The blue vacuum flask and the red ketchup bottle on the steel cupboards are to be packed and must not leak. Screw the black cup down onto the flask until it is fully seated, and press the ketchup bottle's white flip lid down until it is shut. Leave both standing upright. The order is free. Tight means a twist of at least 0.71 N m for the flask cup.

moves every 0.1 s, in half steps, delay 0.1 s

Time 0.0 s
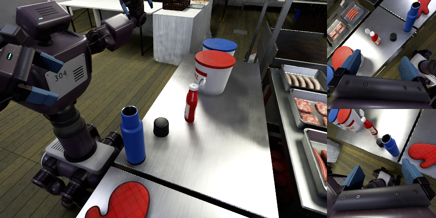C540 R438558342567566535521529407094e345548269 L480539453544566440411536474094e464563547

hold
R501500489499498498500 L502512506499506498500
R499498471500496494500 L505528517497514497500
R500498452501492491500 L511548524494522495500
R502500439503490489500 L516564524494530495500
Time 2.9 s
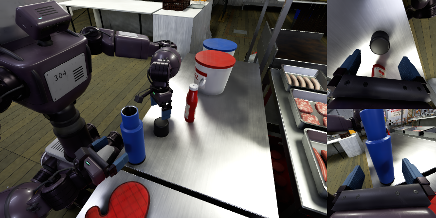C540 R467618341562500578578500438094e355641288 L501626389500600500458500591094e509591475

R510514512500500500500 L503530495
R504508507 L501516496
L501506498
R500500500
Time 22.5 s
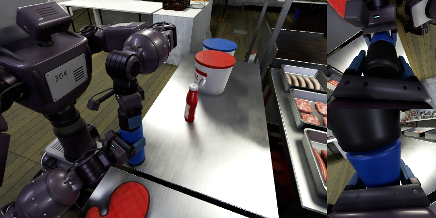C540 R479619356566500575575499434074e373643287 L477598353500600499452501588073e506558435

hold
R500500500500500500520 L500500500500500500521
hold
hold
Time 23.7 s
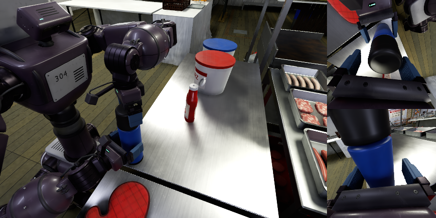C540 R471619347564500577577499436094e363642287 L477587353500600500455500589094e505554435

R452500446 L500436500
R464502459 L500454500
R480500477 L501474502
R493500492
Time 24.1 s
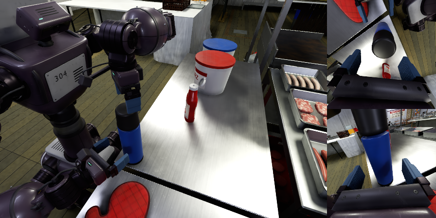C540 R465619339564500577577499436094e352641288 L477579353500600500455500589094e503548435

hold
hold
L524502516497490497460
L550504533494480495460
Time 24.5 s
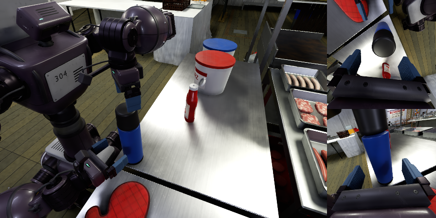C540 R464619339564499577577499436094e352641289 L478579354501600499453501588094e504548437

L573506553492474494460
L585506560489468491500
L591506564489466491460
L591506566489466491460
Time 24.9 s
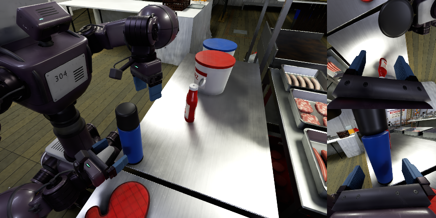C540 R464619339564500577577499436094e352641289 L496580366508599492435511575057e508550454

L591508566489464491460
L591506566489464491460
L591506566489466491472
L591506566489466491500
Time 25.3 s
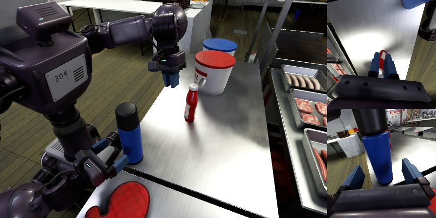C540 R465619339564500577577499436094e352641289 L516581381517598487418521554000e509552472

L593506565489464491500e492502569
L593506565489464491500
L591506566489466491500
L589506565491466490500
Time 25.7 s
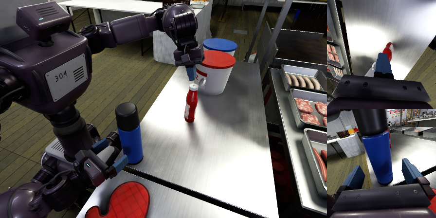C540 R465619339564500577577499436094e352641289 L539583397528595484408531525000e508554486

L581504559491470490500
L565504549491474492500
L549504537494482495500
L537502526497490497500
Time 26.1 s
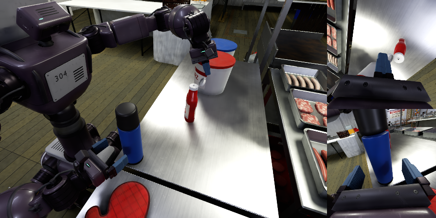C540 R465619339564500577577499436094e352641289 L551584406535592485407536508000e506555493

L521502514
L511500507
hold
hold
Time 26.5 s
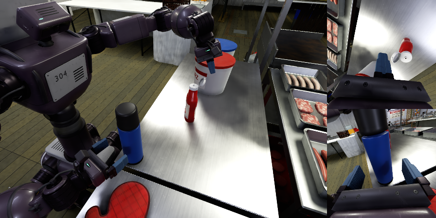C540 R465619339564500577577499436094e352641289 L554584408536592485407537507000e506556495

hold
hold
hold
L511524507
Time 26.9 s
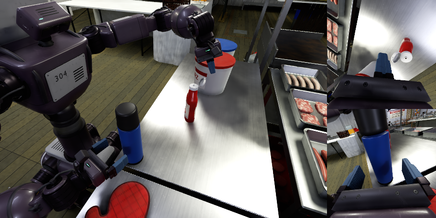C540 R465619339564500577577499436094e352641289 L554584408536592485407537507000e506556495

L521550513
L522562512
L514558506
L507550502
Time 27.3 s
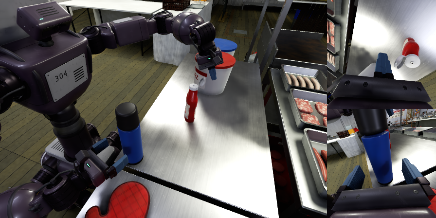C540 R465619339564500577577500436094e352641288 L558596410536592485407537507000e506561496

L506546500
L506542500
L502534499
L490510501
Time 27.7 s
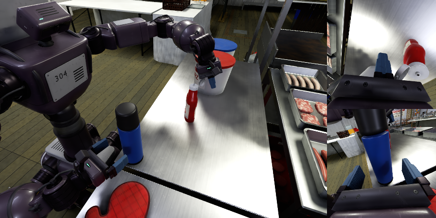C540 R465619339564500577577500436094e352641288 L559604410536592485407537507000e507565496

L479488500
L475474499
L473476500
L473478500e494480508
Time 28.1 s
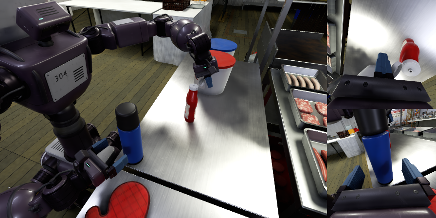C540 R465619339564500577577499436094e352641289 L554601410536592485407537507000e506563498

L471478501
L468478499
L468484499
L468490499
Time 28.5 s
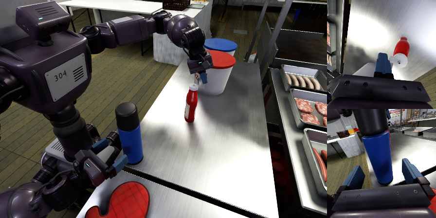C540 R465619339564500577577500436094e352641289 L547596410536592485407537507000e504560500

L466494500
L467504502
L473514500
L479524500
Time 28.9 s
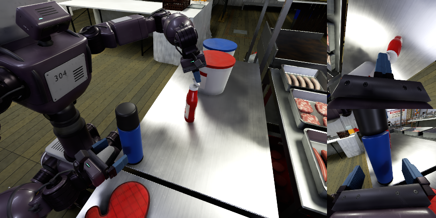C540 R464619339564500577577499436094e352641289 L540597410536592485407537507000e504560501

L484526501
L490526501
L498524499
L500530500
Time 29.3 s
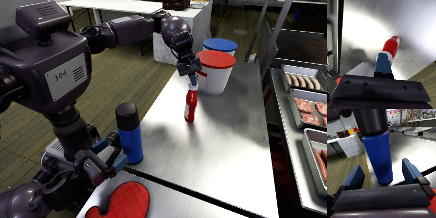C540 R464619339564500577577499436094e352641289 L538600410537592485408538507000e504561502

L502532499
L500534500
L502530499
L502514499
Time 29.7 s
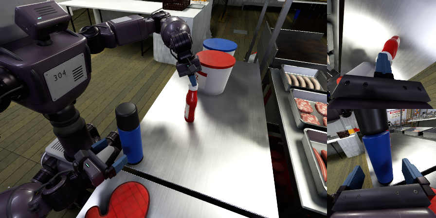C540 R464619339564500577577500436094e352641289 L538601410538591485408539507000e504561502

L502496499
L502476499
L500462500
L498468501
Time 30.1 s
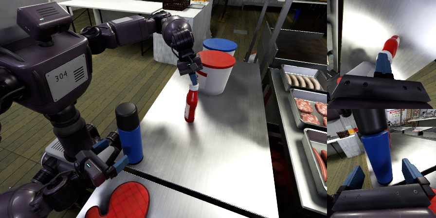C540 R465619339564500577577499436094e352641288 L538596410536592485407537507000e504560502

hold
hold
hold
hold
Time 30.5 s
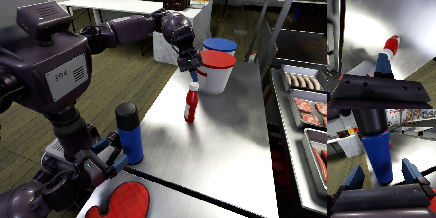C540 R465619339564500577577499436094e352641289 L538595410536592485407537507000e503559502

hold
L490476503500500500540
L481450508500500500540
L474430510500500500540
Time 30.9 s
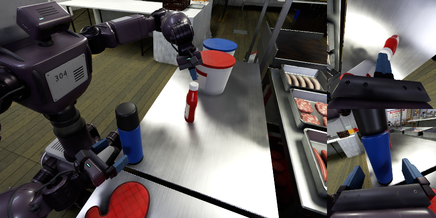C540 R465619339564499577577499436094e352641289 L536588411536592485407537507000e503556503

L470430511500500500540e488462510
L476440510500500500540e488464508
L483454507500500500540
L490474503500500500540
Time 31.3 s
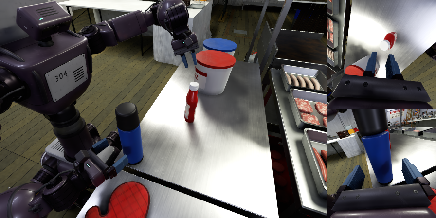C540 R465619339564499577577499436094e352641289 L531576413536592485408538507040e500549505

R500502500 L496494501501500502540
L502502499501500502539
hold
hold
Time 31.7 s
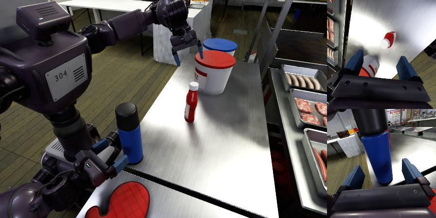C540 R465619339564500577577499436094e352641289 L531575413536592485407537507094e500549504

hold
hold
hold
hold
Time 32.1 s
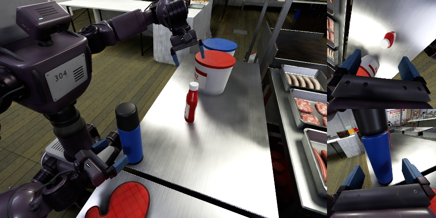C540 R465619339564500577577499436094e352641289 L531575413536592485407537507094e500549504

hold
hold
hold
hold
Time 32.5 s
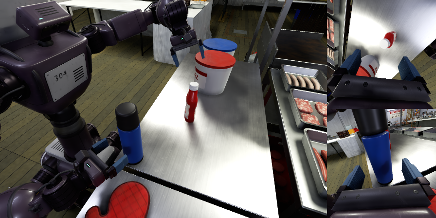C540 R465619339564500577577499436094e352641289 L531575413536592485407537507094e500549504

hold
hold
hold
hold
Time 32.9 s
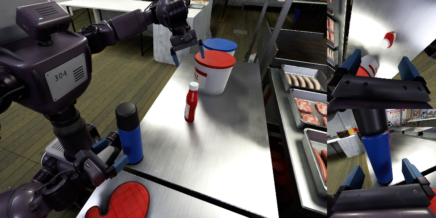C540 R465619339564500577577499436094e352641289 L531575413535592485407537507094e500549504

done
